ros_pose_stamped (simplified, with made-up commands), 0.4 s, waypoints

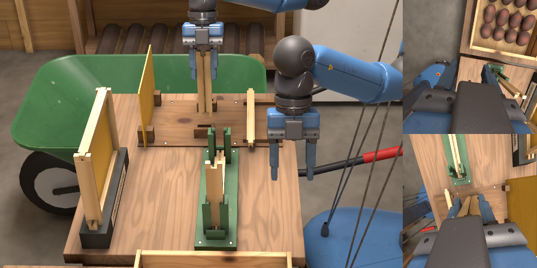R 558 -60 203, 10 33 -94, 95 -30 0, 38. L 494 371 225, 10 32 -94, 95 -30 -1, 56. Base. Camera 868 1287 1052, -17 -78 -60, -97 24 -4
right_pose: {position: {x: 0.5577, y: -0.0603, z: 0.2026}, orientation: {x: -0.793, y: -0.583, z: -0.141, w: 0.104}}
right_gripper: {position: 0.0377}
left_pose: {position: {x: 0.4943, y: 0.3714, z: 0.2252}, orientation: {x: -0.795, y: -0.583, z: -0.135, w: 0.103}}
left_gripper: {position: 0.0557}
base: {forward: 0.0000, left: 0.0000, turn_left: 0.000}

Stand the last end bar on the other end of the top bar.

right_pose: {position: {x: 0.5531, y: 0.0212, z: 0.2442}, orientation: {x: -0.793, y: -0.584, z: -0.141, w: 0.105}}
right_gripper: {position: 0.0282}
left_pose: {position: {x: 0.4944, y: 0.3720, z: 0.2249}, orientation: {x: -0.795, y: -0.583, z: -0.135, w: 0.102}}
base: {forward: -0.0001, left: -0.0001, turn_left: 0.000}
